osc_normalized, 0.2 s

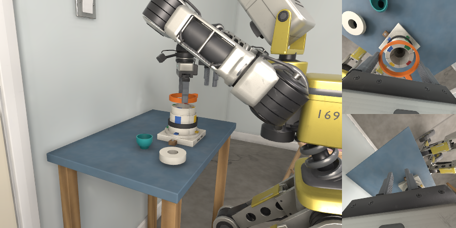R 320 -280 182, 0 0 -100, -93 37 0, 32. L 359 -64 158, 0 0 -100, 47 -88 0, 99. Base. Camera 45 754 333, 39 -88 -27, -91 -41 4

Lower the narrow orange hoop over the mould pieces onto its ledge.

[0.000, 0.000, 0.000, 0.000, 0.000, 0.000, 0.42, -0.005, 0.000, -0.032, 0.000, 0.000, 0.000, -0.62, 0.000, 0.000, 0.000]
